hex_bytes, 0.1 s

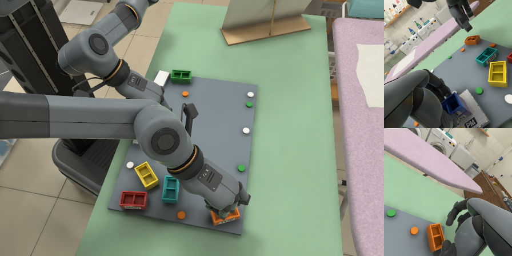R 39 583 213, 0 100 -1, 87 0 -49, 15, tips 17 25 108, 26 68 109, 6 44 75, -13 40 66. L -120 602 427, 0 100 0, -98 0 20, 27, tips 17 -24 123, 25 -68 125, 6 -68 124, -14 -43 56. Base. Camera 674, -2 83 55, 100 2 0

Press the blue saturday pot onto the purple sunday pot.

800800800800800800D8B8008008008008008008008008008008008007FE804838800800800DF6800800800800800800800800800800800800800800800
